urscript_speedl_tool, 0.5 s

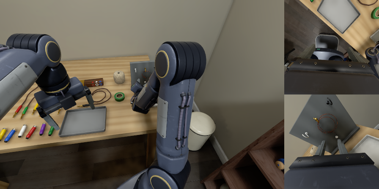R -4 493 590, 0 24 97, 74 65 -16, 40. L -222 350 257, 0 100 0, 73 0 68, 110. Camera 569, 0 70 71, 100 0 0

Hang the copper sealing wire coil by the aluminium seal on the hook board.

speedl(in_tool([0.002, 0.003, -0.016, 0.00, 0.00, 0.00]), a=5) # right
rq_move(162) # right
speedl(in_tool([0.000, 0.000, 0.000, 0.00, 0.00, 0.00]), a=5) # left
rq_move(0) # left
